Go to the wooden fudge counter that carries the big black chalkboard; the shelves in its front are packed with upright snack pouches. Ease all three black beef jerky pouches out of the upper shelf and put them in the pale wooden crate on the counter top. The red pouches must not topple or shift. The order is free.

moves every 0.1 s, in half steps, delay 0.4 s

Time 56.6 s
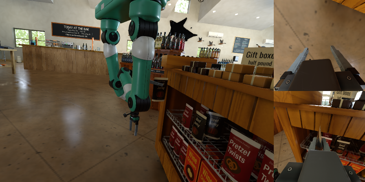C512 R539533486590522538539501408019e503546413 L504650529500600500548500413080e467545509

R487410611504476499500
R492410610504478499500
R496410609504478499500
R499410609506480500500
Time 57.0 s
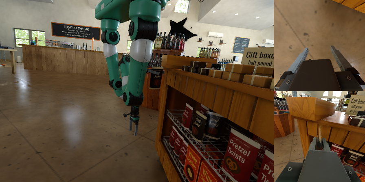C512 R535519502584521551551502414019e498545426 L504650529500600500548500413080e467545509

R500410608507482499500
R502408607507484499500
R501408605509486498500
R501406602510488499500
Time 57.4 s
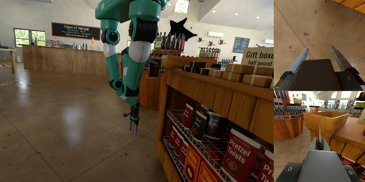C512 R534501524575519563563504423019e494537450 L504650529500600500548500413080e467545509

R504404600511492501500
R507400594510496502500
R518396582508506501500
R531390563506516500500
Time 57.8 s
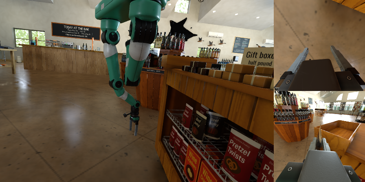C512 R534485543570515569569507428019e494525467 L504650529500600500548500413080e467545509

R542400530502528499500
R550418491497536497500
R547448457493542498500
R540470434490544501500
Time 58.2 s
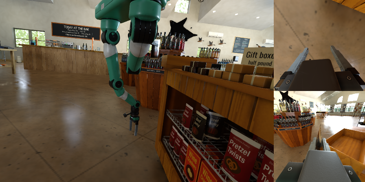C512 R536468556571512569569510428019e495512477 L504650529500600500548500413080e467545509

R534488420487546503500
R531498413485546505500
R534498420487540506500
R543490437490534506500
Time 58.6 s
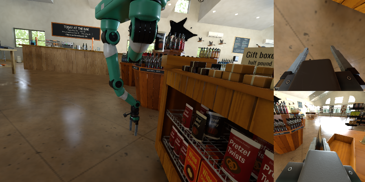C512 R545454553586513549549507413019e494494486 L504650529500600500548500413080e467545509

R539488459494524505500
R524492479
R508498493
hold
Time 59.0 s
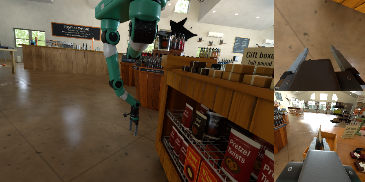C512 R551453539595519525526501403019e495489488 L504650529500600500548500413080e467545509

hold
R507500502
R536500508
R571500515
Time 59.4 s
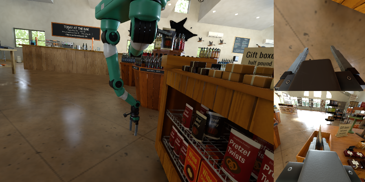C512 R554452537596520520520500402019e496487488 L504650529500600500548500413080e467545509

R602498523
R617500526498500501500
R614512526
R605528523
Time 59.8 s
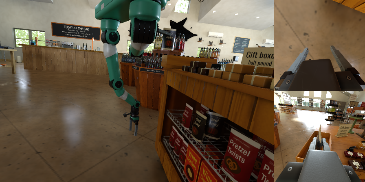C512 R560453538596520520520500402019e500486489 L504650529500600500548500413080e467545509

R575554517
R546574511
R521588506
R507588502
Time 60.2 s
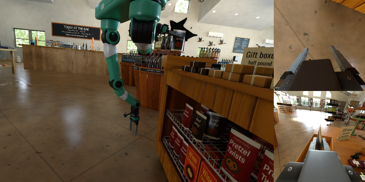C512 R577453542596521519519500402019e510483489 L504650529500600500548500413080e467545509

R501584502
R500578500
R499566498
R499554498500500500524
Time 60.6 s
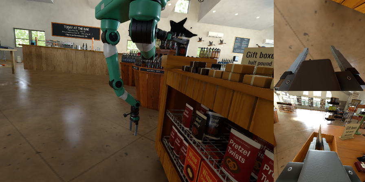C512 R586466543596521519520500402019e516489487 L504650529500600500548500413080e467545509

R500532500
hold
R500504500
hold
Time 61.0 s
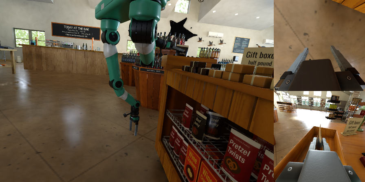C512 R586480543596521519520500402025e515501483 L504650529500600500548500413080e467545509

hold
hold
R464494494
R427486486500500500503
R395482479
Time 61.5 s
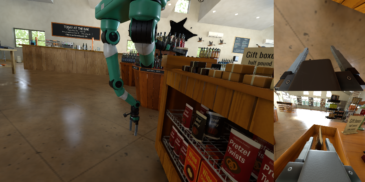C512 R585482543596521519520500402043e515502482 L504650529500600500548500413080e467545509

R386480472500498497509
R388482456505494488500
R398484437512490477505
R417500416515486469500
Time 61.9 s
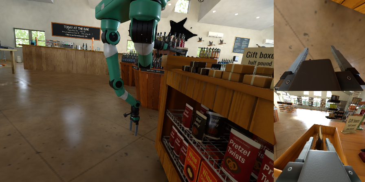C512 R576480541596521520520500402046e510504482 L504650529500600500548500413080e467545509

R435518403518484463506
R454544400517482462500
R463564402517480462505
R476580407515478466500
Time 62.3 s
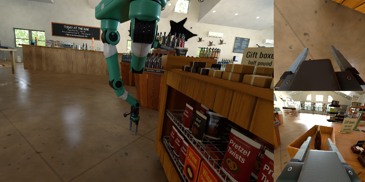C512 R559478534596512525525502403057e501511479 L504650530500600500548500413080e467545509

R482590412515476469505
R492596414512476471500
R499600419509476474504
R505602420506478476500
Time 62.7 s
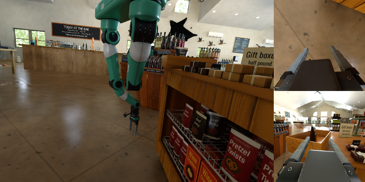C512 R550488515591485538539505408068e498538448 L504650529500600500548500413080e467545509

R509602421506478479500
R512602419503478482500
R513602417500480484500
R515602416500482487500
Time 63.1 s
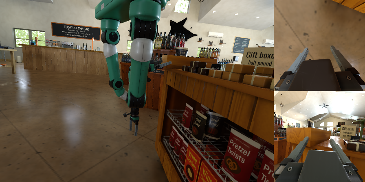C512 R549505500581468550553503415077e502546414 L504650529500600500548500413080e467545509

R515602416497484490500
R515600419495486494500
R517596422493488498500
R520588428493494501500
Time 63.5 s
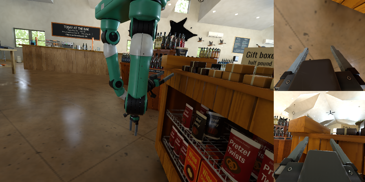C512 R552523486570459559563497423077e499542390 L504650529500600500549500413080e467545509

R522578434493498504500
R523570438491502505500
R527564440489502509500
R531562441489504512500
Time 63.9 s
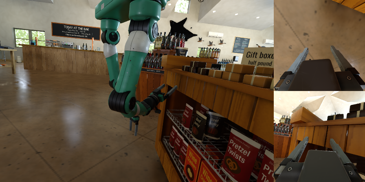C512 R555540471564459565568492427077e483539387 L504650529500600500549500413080e467545509

R533558443487502516500
R533552443487502519500
R531550441486500523500
R529546436486500523500
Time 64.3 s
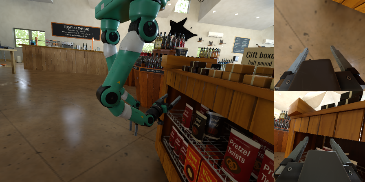C512 R559551460567466566568491427077e470539405 L504650529500600500549500413080e467545509

R523544425482498526500
R517542412480496525500
R509542400478492530500
R500542387475488532500
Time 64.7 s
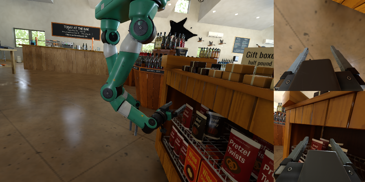C512 R564559452570477568568492427077e472540422 L504650529500600500548500413080e467545509

R503540384475486535500
R520536391473486533500
R548532433480484525500
R580526492486484515500
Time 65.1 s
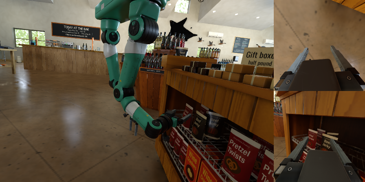C512 R566567434569500572572496431077e490543431 L504650530500600500548500413080e467545509

R595522540494484505500
R594518557498486501500
R570512548500490500500
R539506527
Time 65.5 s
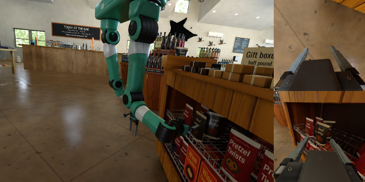C512 R573573420560520577579500439077e500546418 L504650529500600500548500413080e467545509

hold
hold
hold
hold
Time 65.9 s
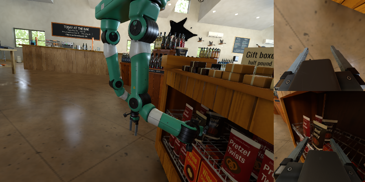C512 R586576429554521582583501445077e506546411 L504650529500600500548500413080e467545509

R517502520500500497500
R532504541
R541506557
R541506557
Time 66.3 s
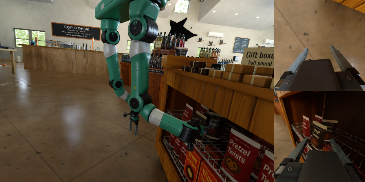C512 R586576429554521581583501444077e506546412 L504650529500600500548500413080e467545509

R537506555
R534506552
R532506549
R529504543500500500490
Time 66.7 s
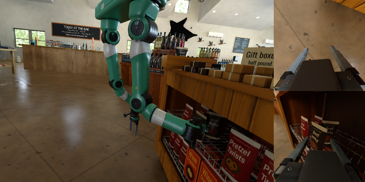C512 R592577437554520581583500445077e507546412 L504650529500600500548500413080e467545509

R520502530
R509500516500500500478
hold
R497500503500500500488
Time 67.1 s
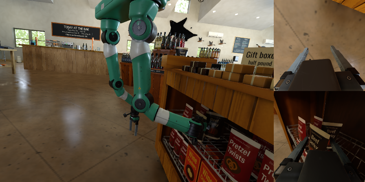C512 R598578446554520581583500445077e510546412 L504650529500600500548500413080e467545509

R497500503
R498500504500500500490
R498500504500500500487
hold
